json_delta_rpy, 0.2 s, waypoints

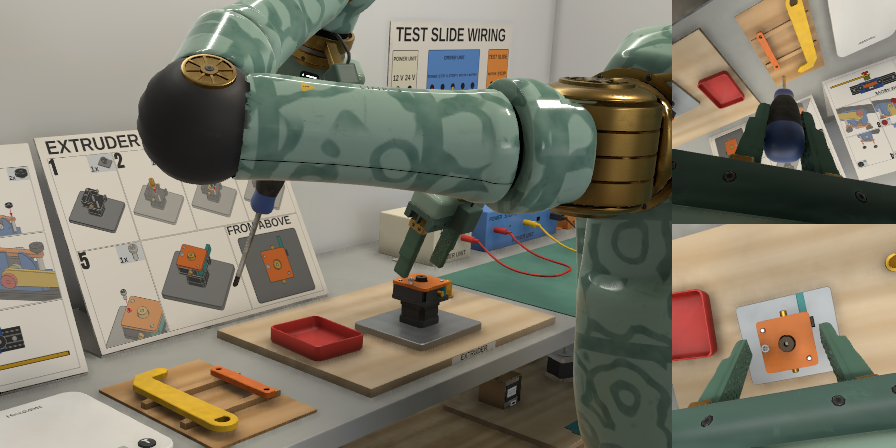R 484 -73 111, 39 0 -92, 1 -100 0, 68. L 425 262 291, 38 0 -92, 56 79 24, 29. Base. Camera -304 951 450, 66 -71 -22, -73 -69 4

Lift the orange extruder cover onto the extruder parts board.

{"right": {"position": {"x": -0.3, "y": -0.2, "z": -10.3}, "rotation": {"roll": 0.1, "pitch": 0.0, "yaw": 0.1}}, "left": {"position": {"x": 0.1, "y": -0.1, "z": 0.5}, "grip": 0.00}, "base": {"forward": 0.0, "left": -0.1, "turn_left": 0.0}}
